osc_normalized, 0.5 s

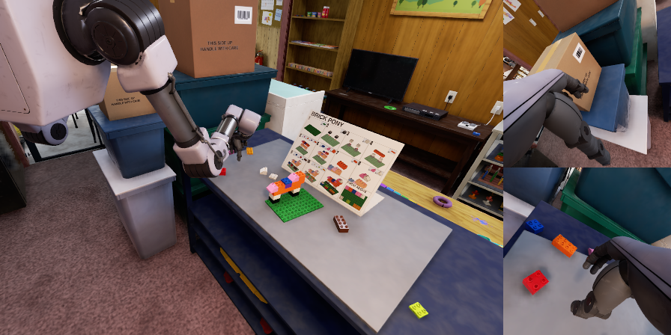R 542 -307 95, -1 0 -100, 85 53 0, 58, tips 15 10 124, 24 83 125, 5 83 125, -11 40 66, -27 38 59. L 470 275 352, 0 0 -100, -100 0 0, 96, tips 15 12 123, 26 -105 124, 5 -106 125, -16 -106 122, -40 -102 103. Base. Camera -405 -526 642, 84 13 -53, 18 -98 5

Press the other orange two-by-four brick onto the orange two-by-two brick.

[0.245, 0.599, -0.158, -0.003, 0.002, -0.094, -0.22, 0.000, 0.000, 0.000, 0.000, 0.000, 0.000, 0.000, 0.000, 0.000, 0.000, 0.000, 0.000, 0.000, 0.000, 0.000, 0.000, 0.000, 0.000, 0.000, 0.000, 0.000, -1.00, 0.000, 0.000, 0.000, 0.000, 0.000, 0.000, 0.000, 0.000, 0.000, 0.000, 0.000, 0.000, 0.000, 0.000, 0.000, 0.000, 0.000, 0.000]
